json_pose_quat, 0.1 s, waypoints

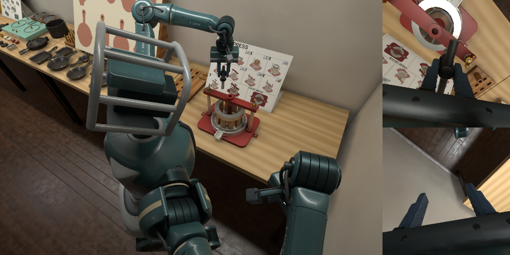R 288 -299 357, 1 1 -100, 0 100 1, 69. L 391 318 298, 0 1 -100, -92 40 1, 25. Base. Camera 78 -414 896, 12 63 -77, 96 -28 -8
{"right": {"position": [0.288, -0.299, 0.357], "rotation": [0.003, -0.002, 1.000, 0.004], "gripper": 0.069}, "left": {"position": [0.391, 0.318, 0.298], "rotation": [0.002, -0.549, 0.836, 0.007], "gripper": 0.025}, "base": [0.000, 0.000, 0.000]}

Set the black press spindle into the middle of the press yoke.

{"right": {"rotation": [0.003, -0.002, 1.000, 0.005]}, "left": {"position": [0.400, 0.283, 0.300], "rotation": [0.005, -0.575, 0.818, 0.003], "gripper": 0.000}}
